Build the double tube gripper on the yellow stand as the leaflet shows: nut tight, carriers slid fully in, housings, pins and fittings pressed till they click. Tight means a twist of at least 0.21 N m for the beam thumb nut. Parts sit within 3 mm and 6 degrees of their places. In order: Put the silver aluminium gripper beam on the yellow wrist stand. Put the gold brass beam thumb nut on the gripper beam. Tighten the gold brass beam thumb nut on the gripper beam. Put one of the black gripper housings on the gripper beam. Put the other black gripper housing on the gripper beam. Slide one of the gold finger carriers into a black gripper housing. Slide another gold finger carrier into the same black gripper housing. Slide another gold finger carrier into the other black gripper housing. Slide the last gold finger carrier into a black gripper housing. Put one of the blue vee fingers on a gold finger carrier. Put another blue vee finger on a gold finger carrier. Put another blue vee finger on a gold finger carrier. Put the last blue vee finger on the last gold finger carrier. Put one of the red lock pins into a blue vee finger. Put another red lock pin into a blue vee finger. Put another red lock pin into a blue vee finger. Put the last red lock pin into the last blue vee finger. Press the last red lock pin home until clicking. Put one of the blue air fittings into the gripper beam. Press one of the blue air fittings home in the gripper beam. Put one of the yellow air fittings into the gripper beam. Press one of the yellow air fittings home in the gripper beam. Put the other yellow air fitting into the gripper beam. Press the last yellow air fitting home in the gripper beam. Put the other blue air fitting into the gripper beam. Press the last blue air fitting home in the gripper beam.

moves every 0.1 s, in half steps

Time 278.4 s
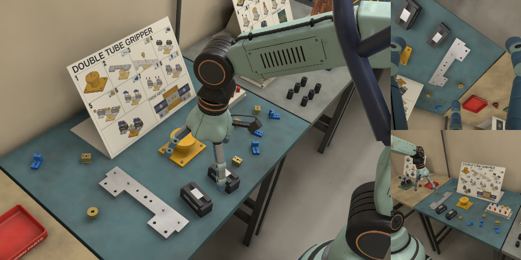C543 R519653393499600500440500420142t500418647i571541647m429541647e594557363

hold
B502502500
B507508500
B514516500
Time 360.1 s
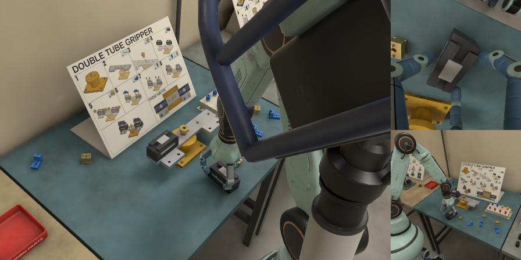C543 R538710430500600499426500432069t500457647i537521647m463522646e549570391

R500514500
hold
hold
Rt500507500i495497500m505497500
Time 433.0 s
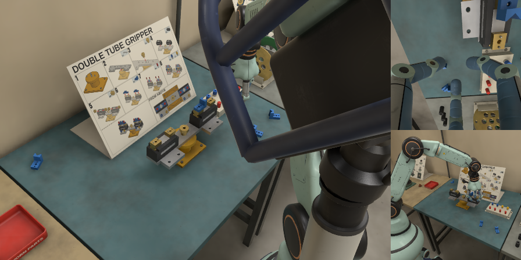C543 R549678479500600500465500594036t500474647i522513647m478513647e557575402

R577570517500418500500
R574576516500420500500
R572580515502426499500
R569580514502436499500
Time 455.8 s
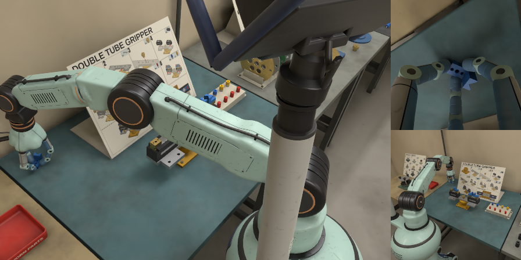C543 R403716435500600500513500599020t500483646i517509646m485509646e482628409

hold
hold
R500492500i491497497
R503478501
R519466500501502502500
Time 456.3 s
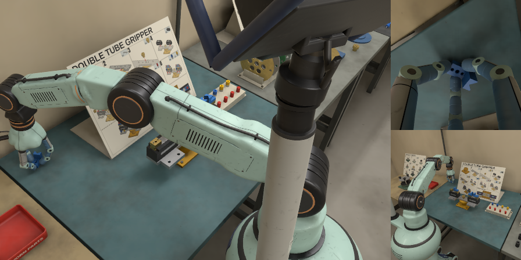C543 R403714435500600500512500599019t500483646i517509646m485508646e482627409

R540460500501506502500
R565452500500510500500
R586446500499516498500
R599446500499518498500
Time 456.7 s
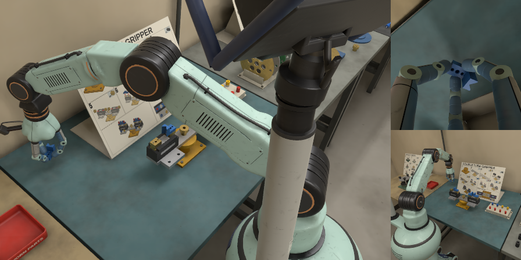C543 R416704435499600500520500598019t500484646i516509646m485508646e491605409

R602446499499520498500
R604448498499524498500
R605450500499524498500m509497496
R605452500499524498500
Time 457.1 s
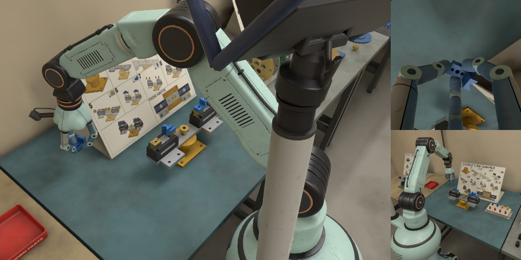C543 R438693435499600500536500593019t500484646i516509646m485508646e507584407

R605452500499526498500
R605454500499526498500
R607456499499524498500
R609460499499522496500
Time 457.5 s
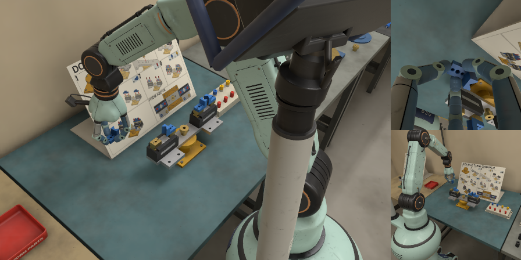C543 R461683435498600501552500585019t500484646i516509646m485508646e526569403

R607464499499520496500
R603474501499518498500
R594484499499516498500
R569502499499510498500t500504498i491497496m510498496
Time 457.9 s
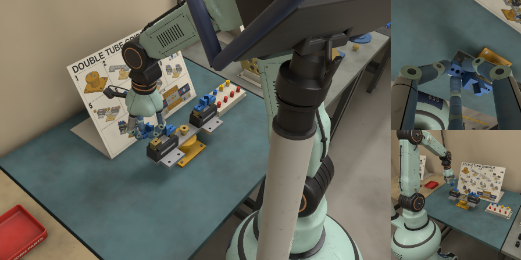C543 R484677435499600500563501577019t500484646i516509646m485508646e542561397

R540514500499506498500
R515512501
R503506501
hold
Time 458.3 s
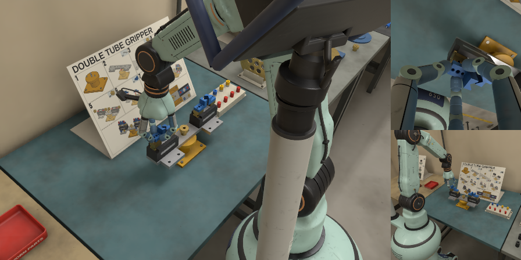C543 R489679435499600500565500576019t500484646i517509646m485509646e544561396

hold
hold
R501502502501500497500
R499504503t500503499i490498496m509497496
R497504503
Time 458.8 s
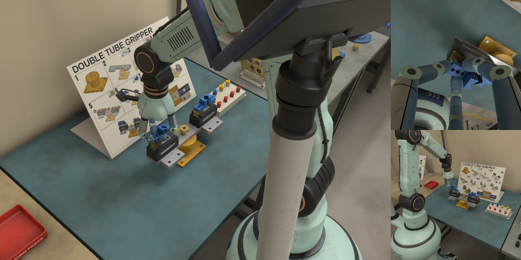C543 R489680435501600501565499576019t500484646i517509646m485509646e543561397

R499504503502500499500
R501508502
R500510500
R500508500
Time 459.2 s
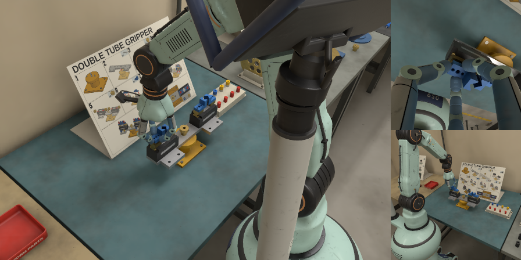C543 R489681436501600501565498576019t500484646i516510646m485509646e542561397

R500508500
R500510500
R500510500t500503499
hold
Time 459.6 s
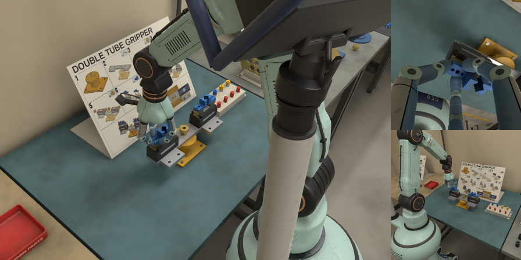C543 R489683436501600501565498576019t500484646i516510646m485508646e541562398

R500500500
Rm510498496
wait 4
R500500500t500502499i492498497m508498497
R500498500t500501500i497499499m504499499
Rt500499500i501500500m499500500
R500496500t500497500i502501500m498501500
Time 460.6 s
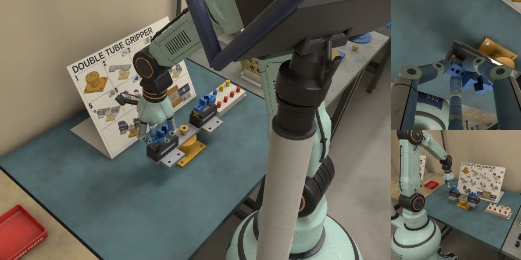C543 R489683436501600501565498576021t500483646i518510647m484509647e541562398

R500490500t500496500i503502500m497502500
R500480500t500500499i499500500m500500499
R503460503t500501500
R508436512t500501500m501500500
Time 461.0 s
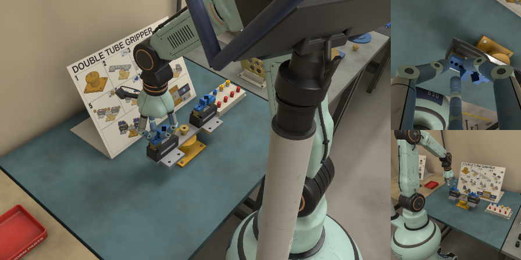C543 R489676436501600501565498576023t500481646i518510647m483509646e544560396

R523420533500498500500t500499501
R539418557
R552434578
R561460592499498498500
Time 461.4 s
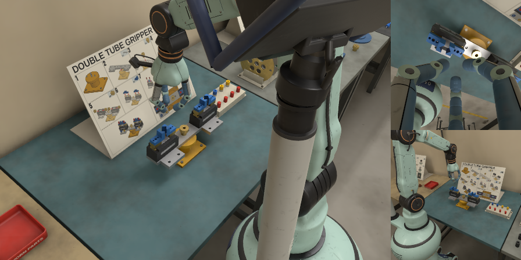C543 R498660450500600501565499576023t500480647i517510647m483510646e551558392

R567484598
R568502600499498498500
R568518600500498500500
R568530600
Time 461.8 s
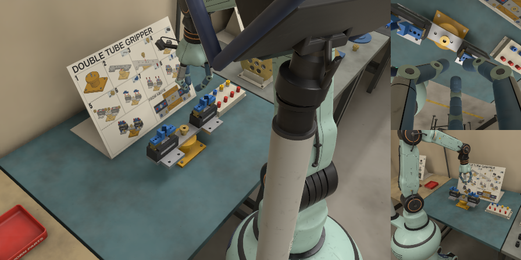C543 R511661468500600500563500577023t500480647i517510647m483510647e550560400

R565540599502498499500
R564548595
R563558591499498498500
R559566586
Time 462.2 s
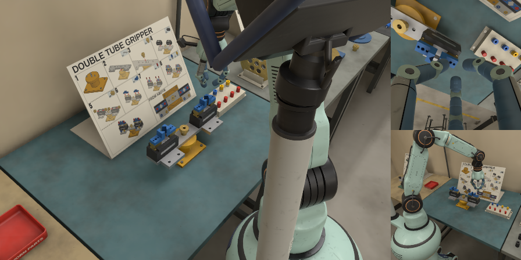C543 R527672491500600499562501578023t500480647i517510647m483510647e548566416

R555576581502498499500
R551584574
R540594561502498499500
R531598545
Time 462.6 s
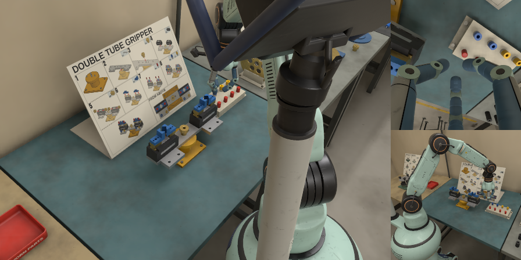C543 R536687505500600499561501579023t500480647i517510647m483510647e548576434

R519584527
R508560512
R501530504
R500510500
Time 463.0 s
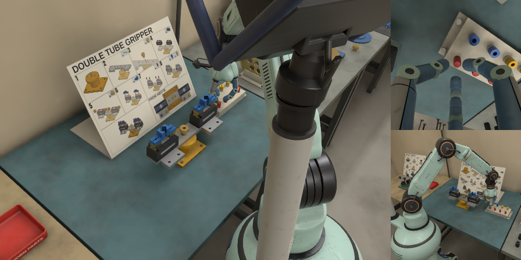C543 R538701509500600500561500579023t500480647i517510647m483510647e548583442

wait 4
R499502498
hold
hold
hold
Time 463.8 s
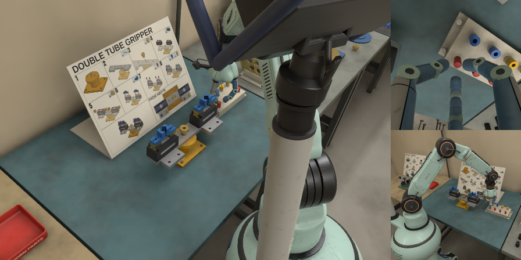C543 R538701508500600500561500579023t500480647i517510647m483510647e548583441

R501516502
R501530502
R501532502
R500528500
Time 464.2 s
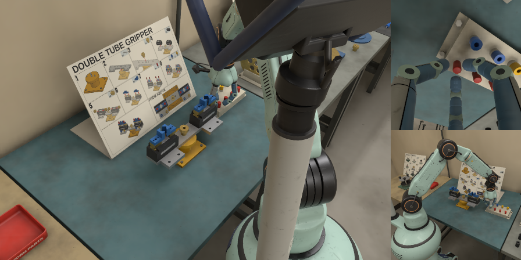C543 R538706509500600500561500579023t500480647i517510647m483510647e547585444

R499516498
R500506500
hold
Rt500505500i496497500m504498500
hold
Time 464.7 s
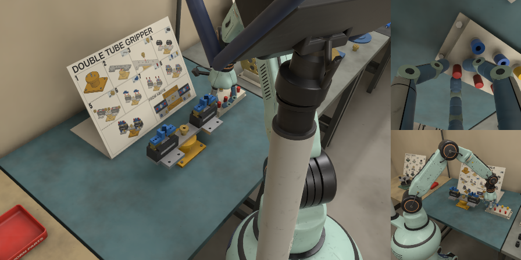C543 R538708509500600500561500579022t500481647i516510647m484509647e547586445

Rt500506500i496497500m504498500
Rt500505500i495498500m504497500
Rt500505500i495498500m504497500
Rt500506500i499500500m501500500
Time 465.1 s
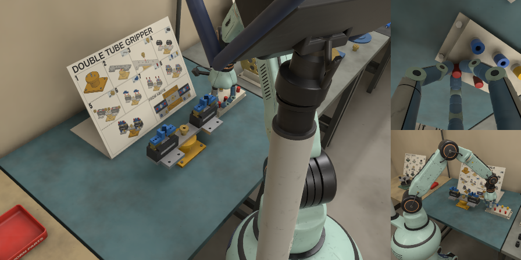C543 R538708509500600500561500579011t500488647i512507647m487507647e547586445

Rt500503498i495497497m505498497
Rt500508495i488493493m512494493
Rt500512492i482489488m518489488
Rt500513492i481490488m518489488
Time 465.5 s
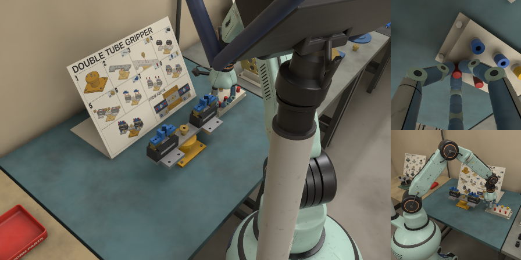C543 R538708509500600500561500579009t500490646i511506647m488507646e547586445

hold
Rm518490489
hold
hold
R500474500
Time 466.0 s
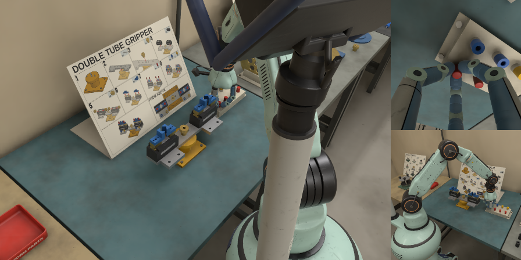C543 R538708509500600500561500579008t500490646i511506646m489507646e547586445

R498450501
R494434500
R487426498
R474410491
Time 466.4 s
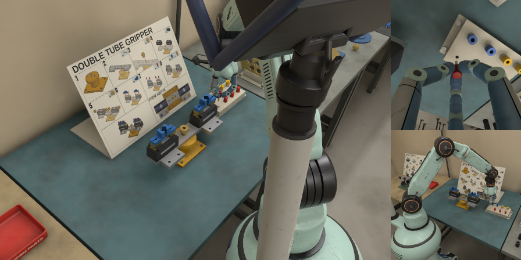C543 R537695508500600500561500579008t500490646i511506646m489507646e548580439

R462398481
R454394468
R449400460
R443406453
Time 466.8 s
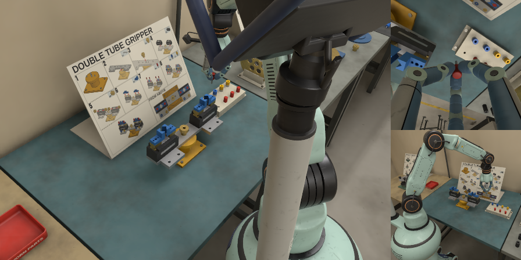C543 R527672502500600501561499579008t500490646i511506646m489507646e547571426

R441412447
R437418440497500499500
R435422435
R434430431
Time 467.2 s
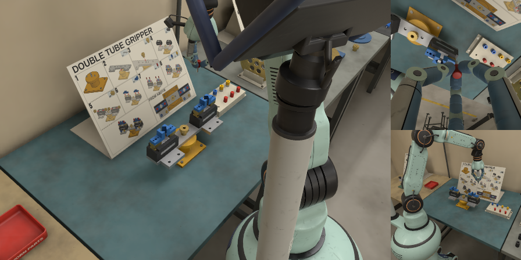C543 R514654489501600501561499579008t500490646i511506646m489507646e546565413

R432436425
R431446417
R432458413
R433474408
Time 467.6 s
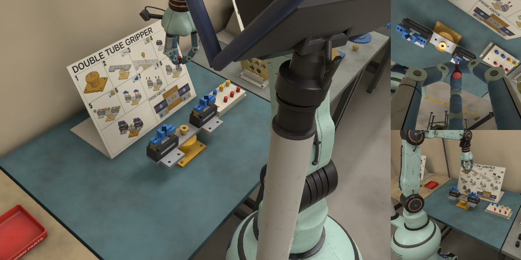C543 R499642471501600501561499579008t500490646i511506646m489507646e547561401

R435490403
R443518401
R454544403
R473572416497502499500t500512494i481492489
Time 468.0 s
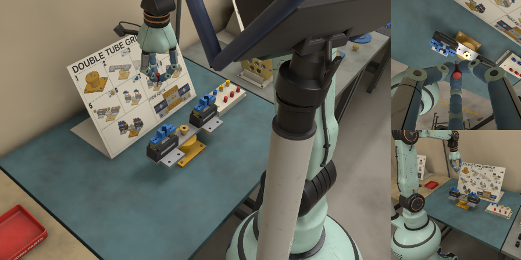C543 R487645450501600500561499579008t500490646i511506646m489507646e549559394

R490592430
R504602446
R513600460
R515580476
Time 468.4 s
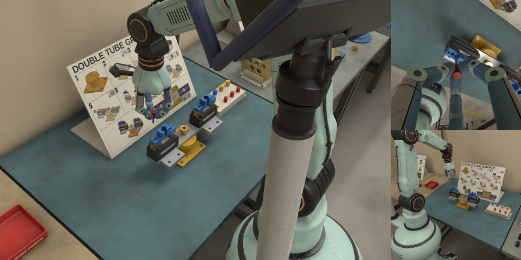C543 R487665438502600500562499579008t500490646i511506646m489507646e547559394

R515554487
R508526493
R501508497
hold
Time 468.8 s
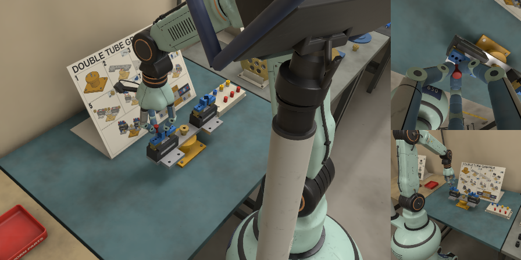C543 R489673436502600499562500579008t500490646i511506646m489507646e546560395

hold
Rt500513493i479490487m520489488
R500502500501502502500t500515492i478489486m521488487
R500504500501504502500i478489485m522488486
R500506500501506502500
